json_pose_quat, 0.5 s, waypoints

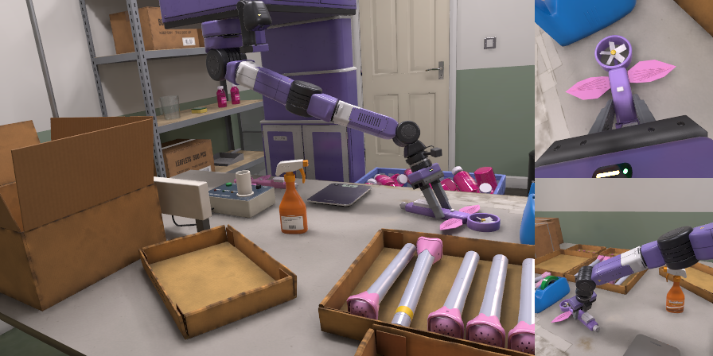R 324 779 20, 12 45 -88, 97 -25 0, 39. Camera 1627 1078 525, -78 -56 -27, -56 82 -10
{"arm": {"position": [0.324, 0.779, 0.020], "rotation": [0.147, -0.767, -0.594, -0.192], "gripper": 0.039}}

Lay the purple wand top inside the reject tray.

{"arm": {"position": [0.324, 0.778, 0.042], "rotation": [0.147, -0.768, -0.594, -0.192], "gripper": 0.029}}
